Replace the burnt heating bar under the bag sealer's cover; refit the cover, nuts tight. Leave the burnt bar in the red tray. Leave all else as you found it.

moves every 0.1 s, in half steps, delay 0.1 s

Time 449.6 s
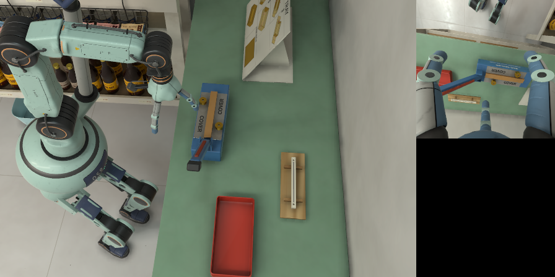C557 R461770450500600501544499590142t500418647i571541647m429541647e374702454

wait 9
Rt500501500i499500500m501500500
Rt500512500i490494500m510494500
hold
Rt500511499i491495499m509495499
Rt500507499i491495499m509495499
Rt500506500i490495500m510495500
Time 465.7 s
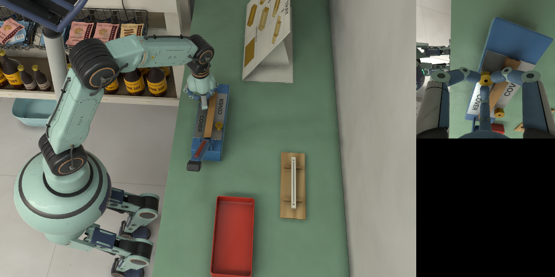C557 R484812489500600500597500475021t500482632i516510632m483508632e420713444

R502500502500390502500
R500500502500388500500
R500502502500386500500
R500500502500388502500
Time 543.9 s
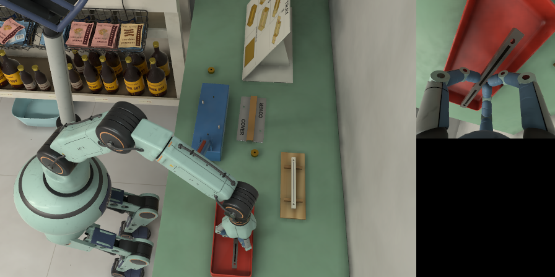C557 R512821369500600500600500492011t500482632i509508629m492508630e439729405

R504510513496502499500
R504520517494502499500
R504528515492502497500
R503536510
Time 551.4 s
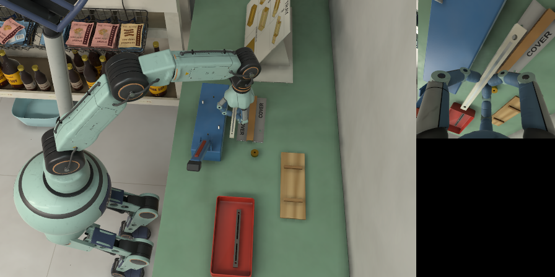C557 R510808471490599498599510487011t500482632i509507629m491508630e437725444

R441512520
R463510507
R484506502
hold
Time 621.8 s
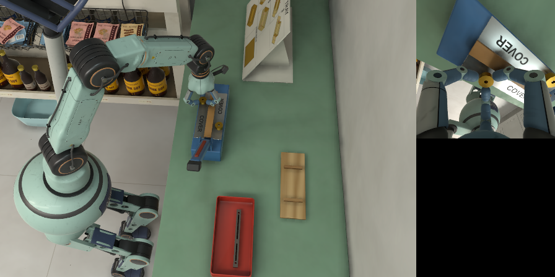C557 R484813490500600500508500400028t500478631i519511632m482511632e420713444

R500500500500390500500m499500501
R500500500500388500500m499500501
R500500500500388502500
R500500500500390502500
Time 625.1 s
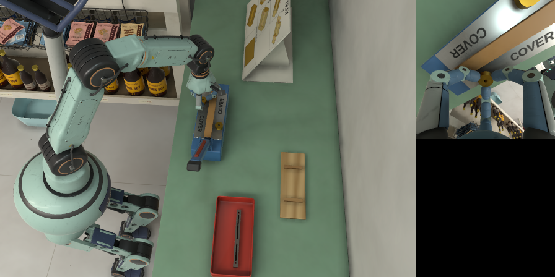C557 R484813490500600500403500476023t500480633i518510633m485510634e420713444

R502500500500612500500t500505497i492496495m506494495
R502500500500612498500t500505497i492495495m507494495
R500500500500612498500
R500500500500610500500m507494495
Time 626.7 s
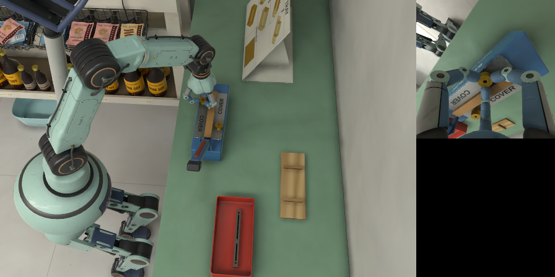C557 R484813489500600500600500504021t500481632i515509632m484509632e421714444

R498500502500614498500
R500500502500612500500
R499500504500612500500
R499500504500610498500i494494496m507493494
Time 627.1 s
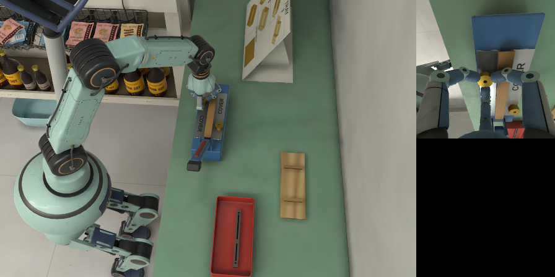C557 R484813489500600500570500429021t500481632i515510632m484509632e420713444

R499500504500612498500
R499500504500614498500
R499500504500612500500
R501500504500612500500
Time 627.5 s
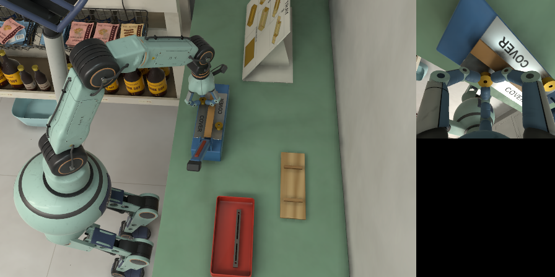C557 R484813489500600500495500400021t500481632i515510632m484509632e420713444

R502500502500604498500
R502500502500564498500
R502500502500524500500
hold
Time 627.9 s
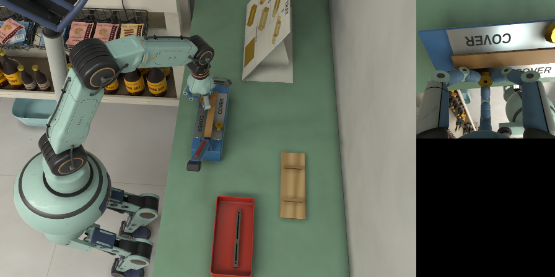C557 R484813489500600500432500427021t500481632i516509632m484509632e420713444

hold
R502500502500490500500t500504497i495496497m505494496
R502500502500474500500t500501499i498498499m502498499
R502500502500440500500t500499500i501500500m499501500
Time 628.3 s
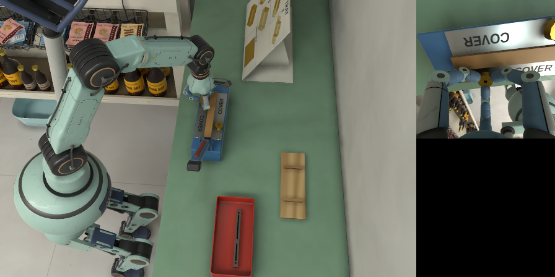C557 R484813489500600500431500428021t500481632i516510632m484509632e420713444

R502500502500406500500t500497500i503501500m498502500
R502500502500388502500t500496500i504501500m497502500
R502500502500386502500t500497500
R500500500500390500500t500499500
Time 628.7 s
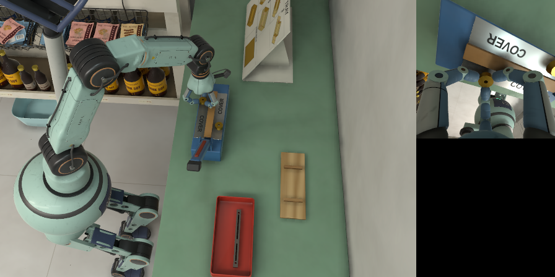C557 R484813490500600500487500401026t500478632i518511633m482510632e420713444

R500500500500390500500
R500500500500388502500
R500500500500386502500
R500500500500390502500
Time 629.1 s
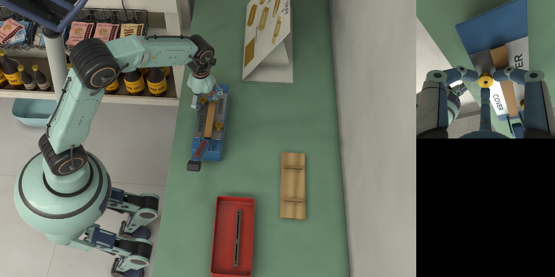C557 R484813490500600500565500424029t500477632i520511632m480511633e420713444

R500500500500388502500
R500500500500390500500
R500500500500388500500t500500501m499501500
R500500500500388502500
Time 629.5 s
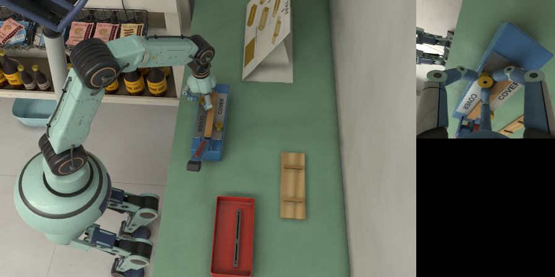C557 R484813490500600500600500496029t500477632i520511632m480511633e420713444

R500500500500390502500
R500500500500390502500t500499500
R500500500500388500500
R500500500500386500500
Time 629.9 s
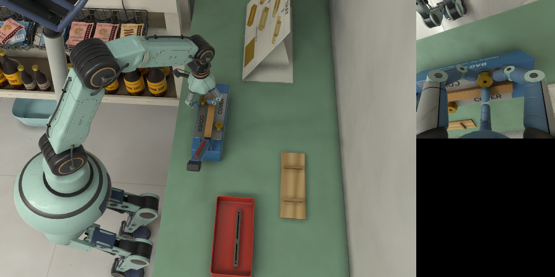C557 R484813490500600500570500572030t500477633i520511632m480512632e420713444

R500500500500390502500
R500500500500388502500
R500500500500388500500
R500500500500390500500
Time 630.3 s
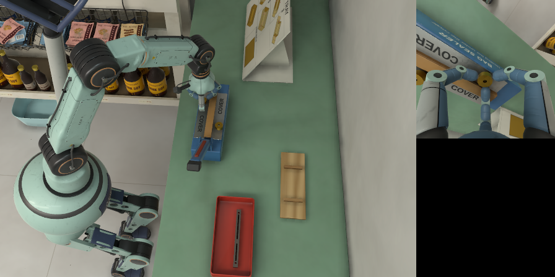C557 R484813490500600500493500600031t500476633i520511632m480512632e420713444

R500500500500390500500
R500500500500390500500
R500498500498390500500
R500498500498386502500
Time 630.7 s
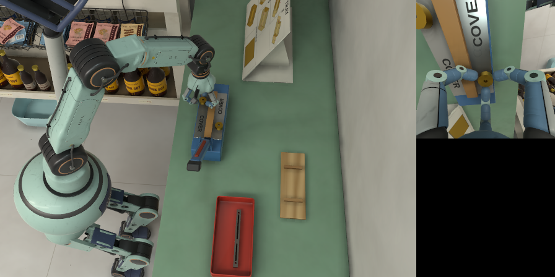C557 R484813490500600500422500562031t500476633i520511632m480512632e420713444

R500500500500388502500
R500500500500390502500
R500500500500396500500
R500500500500434500500
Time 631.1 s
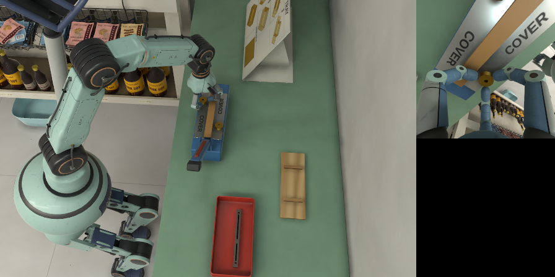C557 R484813490500600500402500483031t500476633i520511632m480512632e420713444

hold
hold
hold
R500502500t500505500i496498500m504498500
R500504500500504500500
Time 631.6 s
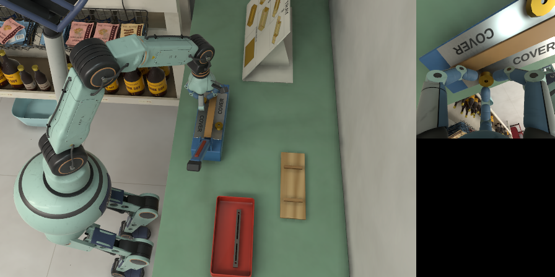C557 R484813490500600500411500455031t500476633i520511632m480512632e420713444

R500502500500510500500t500505500i496497500m504498500
R500502500500522500500t500504500i501500500m504498500
R500502500500558500500t500499500i499500500m501500500
R500502500500592500500t500501498i495498497m503497497
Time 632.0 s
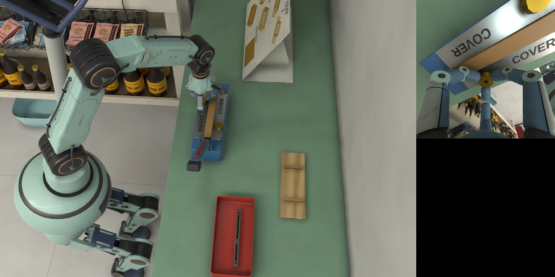C557 R484813489500600500407500463023t500481633i518510633m483510633e420713444

R500500500500606498500t500503497i491496495m506495495
R500500500500612498500t500505497i490494494m508494494
R500500500500614498500
R500500500500612500500i492496495
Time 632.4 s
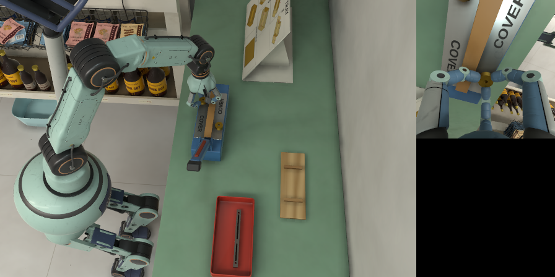C557 R484813490500600500407500536021t500481632i516509632m484509632e420713444

R500500500500612500500
R500500500500614498500
R500500500500614498500
R500500500502610498500
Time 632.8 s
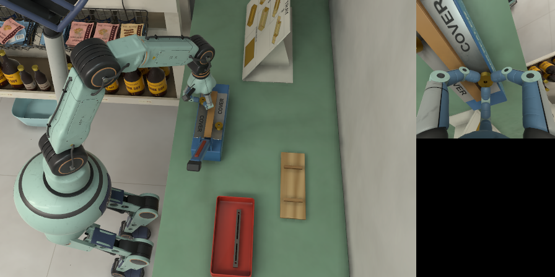C557 R484813490500600499465500594021t500481632i516509632m485509632e421714445

R500500500502612498500
R498500500500612500500
R498500500500612500500
R498500500500612500500
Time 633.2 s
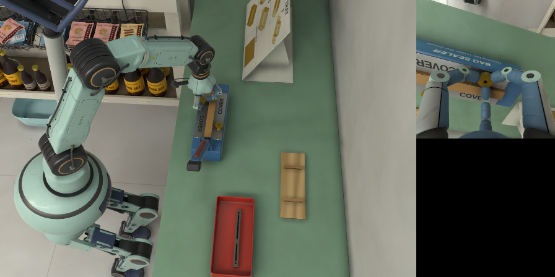C557 R484813489500600500546500589021t500481632i516509632m485509632e420714444

R498500502500610498500
R498500502500612498500i493495495m506494496
R498500502500612498500
R500500502500612500500
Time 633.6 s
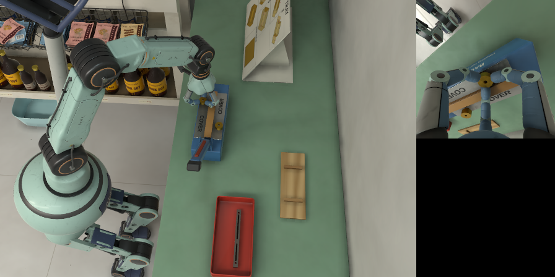C557 R484813489500600500597500526021t500481632i516510632m484509632e420713444

R500500502500612500500
R500500502500610498500
R500500502500610498500
R500500502500614498500
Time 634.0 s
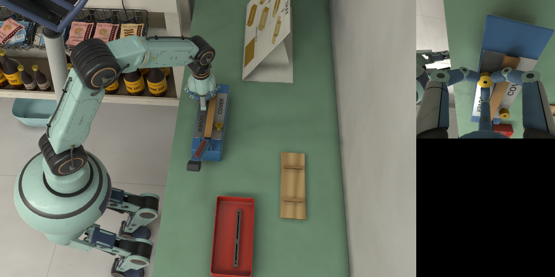C557 R484814489500600500584500446021t500481632i516509632m484509632e421714444

R500500502500612498500
R499500504500612500500
R499500504500612500500
R502500502500612500500
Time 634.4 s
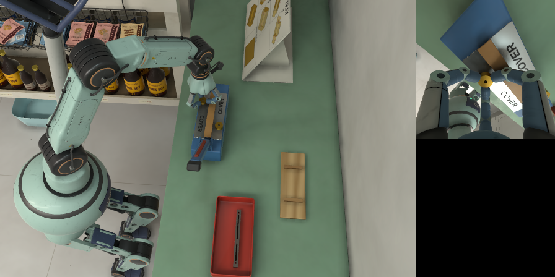C557 R484813489500600500516500401021t500481632i516509632m484509632e420713444

R502500502500612498500
R502500502498604498500
R502500502500564500500
R502500502500522500500
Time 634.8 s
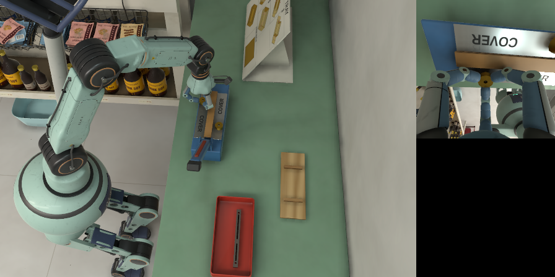C557 R484814489500600500438500421021t500481632i516509632m484509632e420713444

R502500502500504500500
hold
R502500500500498500500t500504498i495496497m506496496
R502500500500490500500t500501499i498498499m502498499
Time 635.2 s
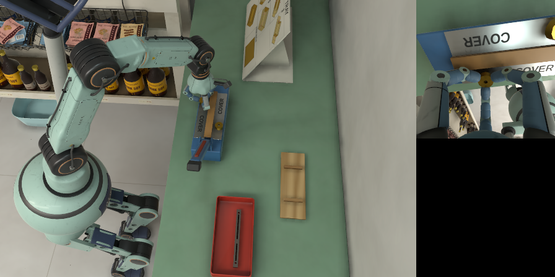C557 R484814489500600500430500428021t500481632i516509632m484509632e420714444

R502500502500476500500t500499500i501500500m499500500
R502500502500440500500t500497500i503501500m497502500
R502500500500404500500t500497500i503501500
R502500500500390500500
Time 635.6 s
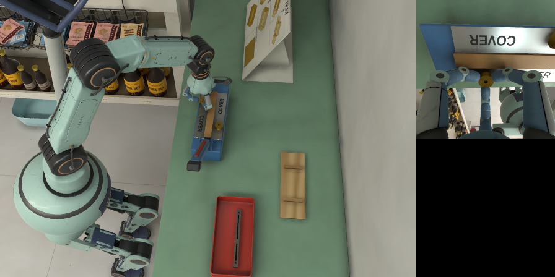C557 R484814490500600500448500415024t500480632i518511632m483510632e420713444

R500500500500388502500m498501500
R500500500500390502500
R502500500500386500500m499500500
R502500502500388500500i504498501
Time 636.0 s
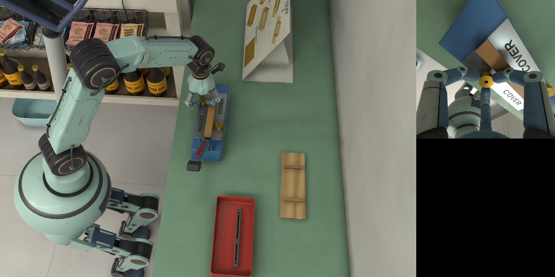C557 R484814489500600500528500404027t500478632i516513631m480511632e420714444

R502500502500388502500i505498501
R500500500500390502500
R500500498500388500500
R500500500500390500500
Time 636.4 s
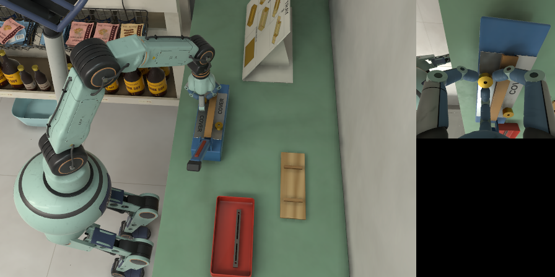C557 R484813490500600500590500457029t500478632i520510632m480511632e420714444

R500500500500390502500t500499500i499501500
R500500500500388502500t500499501i499501501
R500500500500388502500
R502500500500386500500m499503501
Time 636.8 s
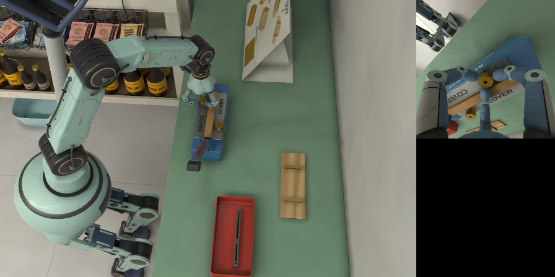C557 R484813489500600500593500537029t500477632i521511632m480509632e420713444

R500500500500388500500m499502501
R500500500500390500500
R500502500500388502500
R500502500498390502500
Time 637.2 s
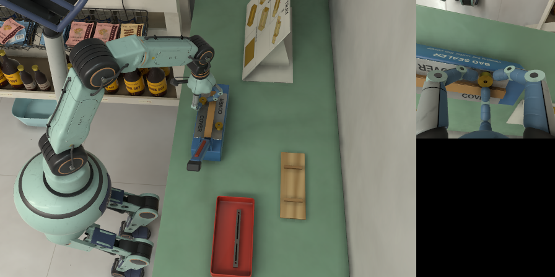C557 R484813489500600500534500594030t500477633i520511633m480511632e420713444

R500500500498388500500m499501501
R500500502500388500500
R500500500500388502500
R500500500500386502500
